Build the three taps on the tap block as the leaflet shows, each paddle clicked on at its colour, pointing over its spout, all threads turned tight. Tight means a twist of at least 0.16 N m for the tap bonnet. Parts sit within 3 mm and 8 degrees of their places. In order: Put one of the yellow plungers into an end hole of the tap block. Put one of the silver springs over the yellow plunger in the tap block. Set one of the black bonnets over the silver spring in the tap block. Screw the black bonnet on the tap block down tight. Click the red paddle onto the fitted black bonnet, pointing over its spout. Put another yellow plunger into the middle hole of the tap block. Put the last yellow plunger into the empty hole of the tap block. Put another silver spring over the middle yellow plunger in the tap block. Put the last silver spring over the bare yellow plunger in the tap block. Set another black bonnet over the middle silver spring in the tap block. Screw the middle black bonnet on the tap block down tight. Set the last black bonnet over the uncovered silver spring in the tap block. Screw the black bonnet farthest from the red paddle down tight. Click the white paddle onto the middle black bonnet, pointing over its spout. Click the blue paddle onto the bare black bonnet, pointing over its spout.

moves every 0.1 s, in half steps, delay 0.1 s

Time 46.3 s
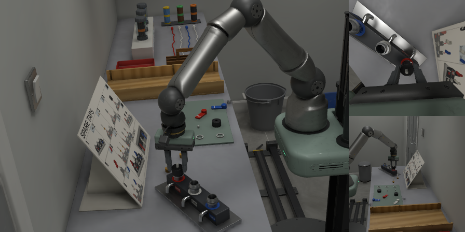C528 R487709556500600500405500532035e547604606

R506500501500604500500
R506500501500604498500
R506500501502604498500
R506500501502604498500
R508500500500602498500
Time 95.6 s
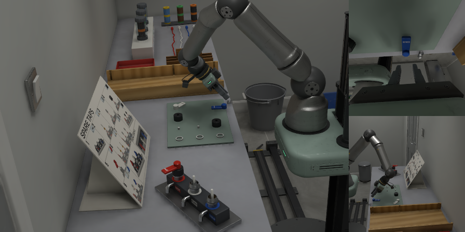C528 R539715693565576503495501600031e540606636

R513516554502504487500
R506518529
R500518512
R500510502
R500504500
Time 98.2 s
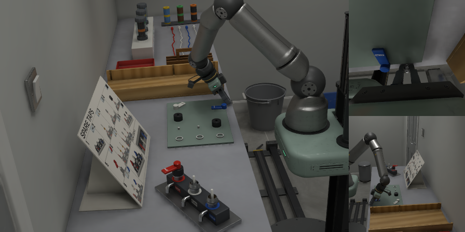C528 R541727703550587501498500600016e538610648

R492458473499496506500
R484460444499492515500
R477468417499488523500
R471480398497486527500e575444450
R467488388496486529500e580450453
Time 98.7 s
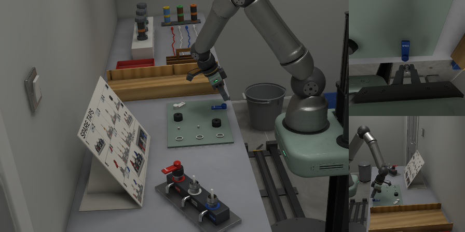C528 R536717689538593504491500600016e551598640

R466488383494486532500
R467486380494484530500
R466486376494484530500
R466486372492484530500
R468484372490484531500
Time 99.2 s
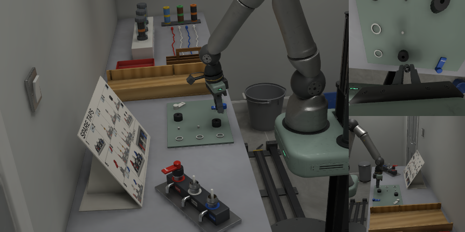C528 R527713655509600503476499597016e574587630

R469484370490486531500
R471484367488486529500
R473484367488484529500
R475484366488484529500
R480482365486484529500
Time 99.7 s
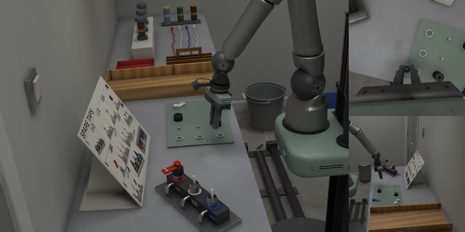C528 R519709618481598493462499592016e589583628

R480482365485484528500
R483482367485484528500
R483482369483484528500
R486480370483484528500
R488478370483484526500
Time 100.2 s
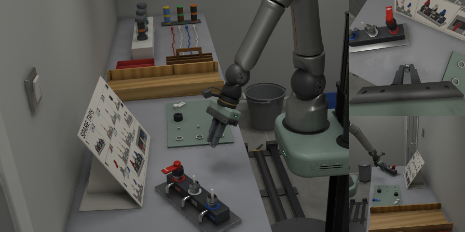C528 R515704582458587475448500586016e591583624

R490478369481486526500
R490478371481486526500
R490478371481484524500
R491478375481482524500e452516463
R490480384478484523500
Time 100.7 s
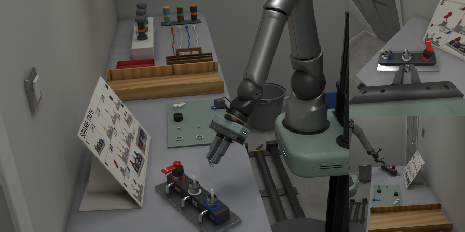C528 R512698546444569454436500577016e584585615

R489482396478486521500
R492488414483488518500
R495494434487490515500
R495502458
R496510478
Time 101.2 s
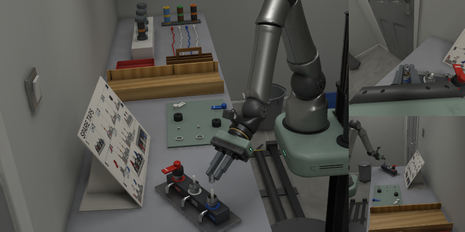C528 R511695523440551438428500569016e572591605

R496510493
R500508498
R500506500
R500504500
hold
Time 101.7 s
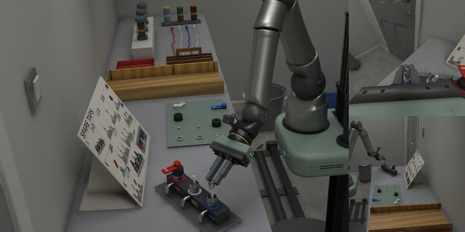C528 R510697521440550438428500569016e570592603

R500502502
hold
hold
hold
R500512500
R500524500
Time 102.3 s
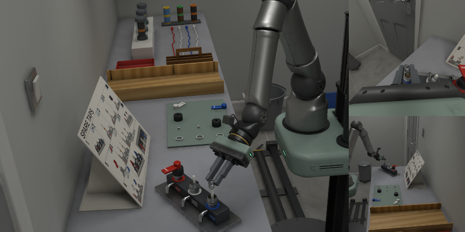C528 R510697521440551438428500569016e570592602

R500534500
R500538500
R500532500
R500520500
R500508500
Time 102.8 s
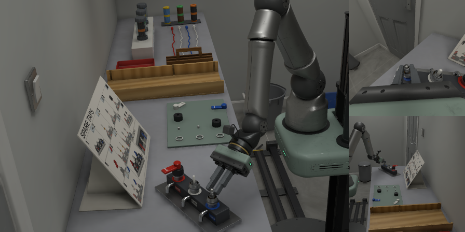C528 R510705521440550438428500569016e564597598

hold
R500500500
hold
R500500500498500500512
hold
hold
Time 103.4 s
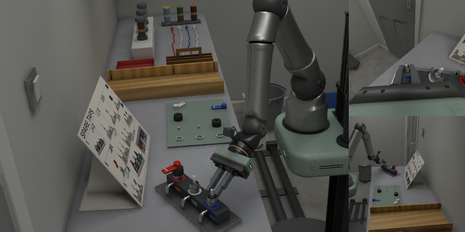C528 R510706521440550437428500569028e563597597

hold
hold
hold
R506488509
R511476522502498500522
R508478547505490495500
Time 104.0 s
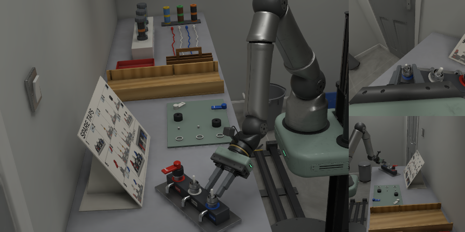C528 R511706522440550437428500569028e563597598

R500490569510484490500
R491500586514480489500
R488508590516476489500
R488510590516476489500
R488510582514478491500
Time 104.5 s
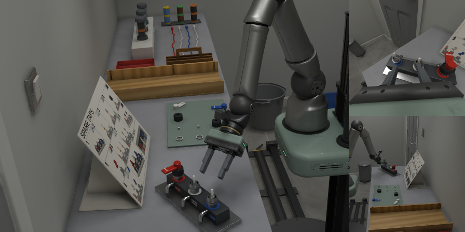C528 R510703541455561435418500557050e567590616

R489508574513480493500
R488508572513480493500
R490506569513482493500e495502556
R489506568513484495500e506500529
R491508567513482495500e511496502
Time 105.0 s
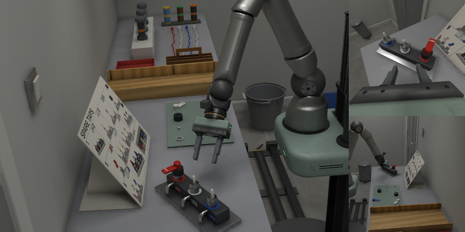C528 R507705562471572436409500541050e564590634

R487510584517478492500e511496492
R485510607521472494500e504498499
R484512620525470493500e495502507
R483512624525470495500e486506513
R480512622526468497500e483508516
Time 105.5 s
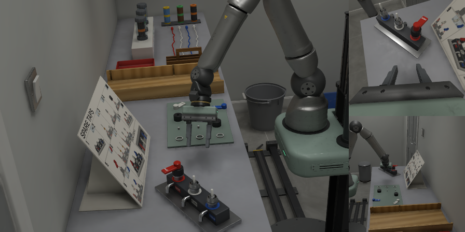C528 R503708588489583446402500520050e566590635

R481512624526468499500
R480512622526470499500
R478510623525470501500
R476510623525468503500e474512491
R476510621525468503500e470514472
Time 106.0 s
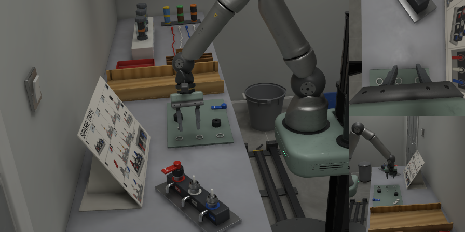C528 R498710623503594466400500491050e561592640

R476508619526468505500e467516470
R476510621524470507500e466518474
R476510613524470509500e466518474
R476510601522470510500e467520476
R480514584518476509500e467522480
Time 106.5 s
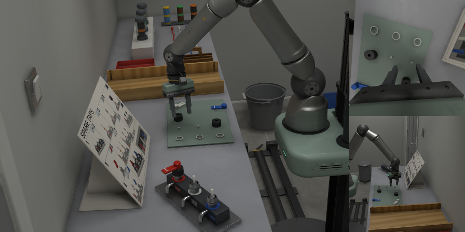C528 R491713657504599490407500462050e552597633

R483518567512484508500e469522486
R490518541507490505500e473518489
R496520519e480514492
R499514504e486512493
R498506500e492506491
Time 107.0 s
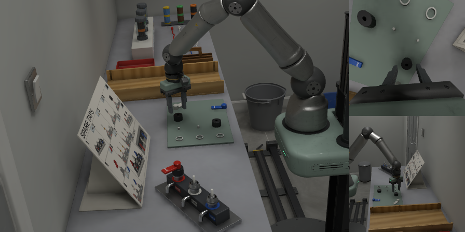C528 R488717672500600500414500450050e544602630

R500502498e496504493
hold
hold
hold
R500516500e489510494
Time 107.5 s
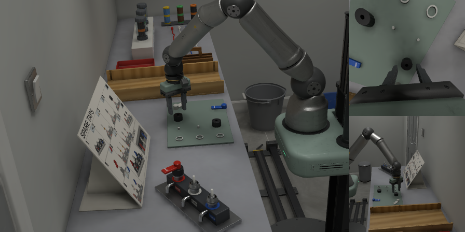C528 R487718672500600500413500450050e543603628

R502530500e477518488
R502532500e477518488
R500524502e482516491
R500514502
R500504500
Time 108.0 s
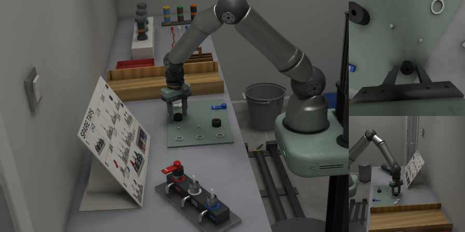C528 R488725673500600500413500450050e538607626

hold
R500498500500500500477
hold
R500500500
hold
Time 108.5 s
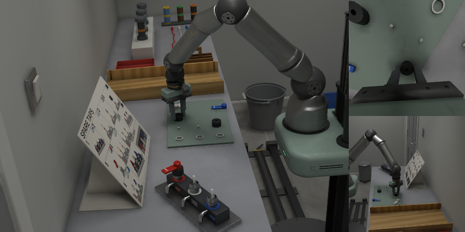C528 R488725673500600500413500450035e538607626

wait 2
R500484498500500500490e503498487
R500468492e511492473
R502458459500492500500e527480464
R505458425500484500500e544470454
R508466400500478500500e547476439
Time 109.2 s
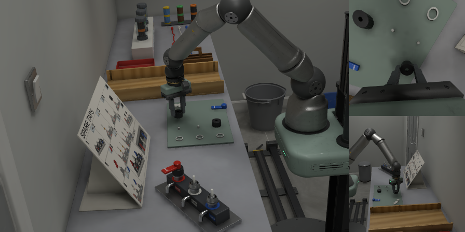C528 R488719669500600500415500448035e541605621

R510478388500476500500e547480439
R509482384500476498500e548482443
R509480386500476498500e548486443
R509482384500474500500e547488450
R511482383500474500500e546494446
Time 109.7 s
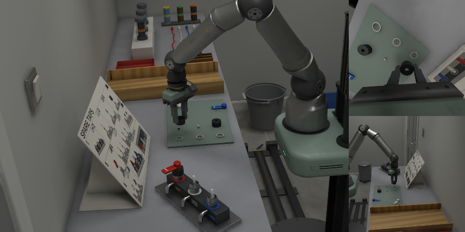C528 R490712638500600500428500430035e555599605

R509480384500476500500e545496450
R509482384500476500500e541496463
R509480386498476498500e540502457
R509480384498476498500e537506454
R508482382500476500500
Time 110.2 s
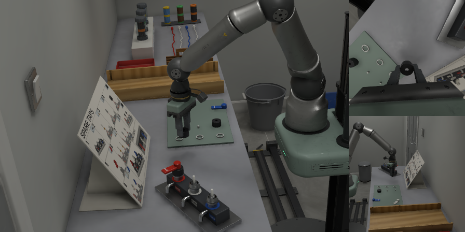C528 R493706606500600500447500415035e568598591

R509482386500476500500
R509480384498476500500
R507480384498476500500e523514463
R509482386500474500500e523524452
R509482384500474500500
